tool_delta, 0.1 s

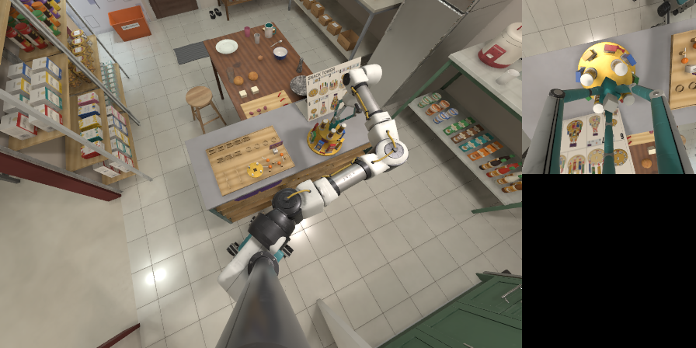R 434 820 659, -5 100 2, -95 -5 31, 30, tips 0 -19 198, 18 10 199, -21 12 199. Base. Head -50 68. Camera 1042, 0 93 37, 100 0 0

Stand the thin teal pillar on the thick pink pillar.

R500499509500500500485t501501500i482498495m518496495 B500500500 E500500
